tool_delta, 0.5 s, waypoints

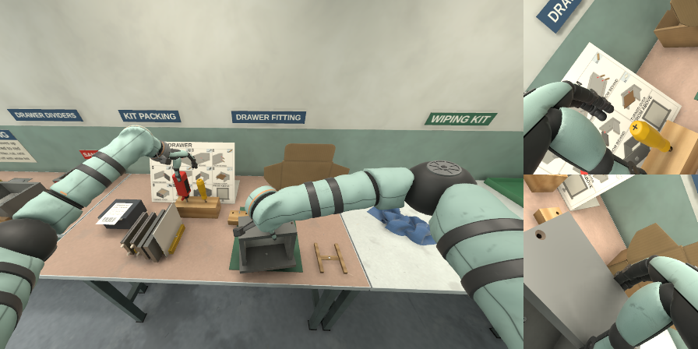R 28 437 342, 21 98 1, -9 1 100, 74, tips 10 -4 105, 18 83 106, 4 84 105. L -276 372 526, 7 100 4, -39 6 -92, 70, tips 13 2 105, 18 -81 105, 4 -80 105. Base. Camera 631, 0 59 81, 100 0 0

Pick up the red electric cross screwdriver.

R501500508500499500485t506552492i499465499m500481499 L438491514495494463501t500500500i501500500m500500500 B500500499
